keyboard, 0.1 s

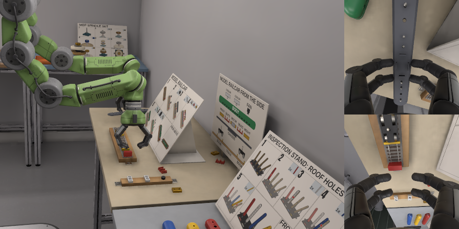R -92 617 1337, 7 97 -25, 97 -1 23, 39, tips 18 -27 131, 18 27 131, -18 27 130, -18 -27 131. L -163 644 1783, 0 100 0, 62 0 -78, 31, tips 18 24 130, 18 -22 129, -18 -23 129, -18 24 130. Base. Camera 681, 3 33 94, 100 -9 0

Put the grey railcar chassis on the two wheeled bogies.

R> d9 s20 e1 L> a1 r5 s4 q4 x15
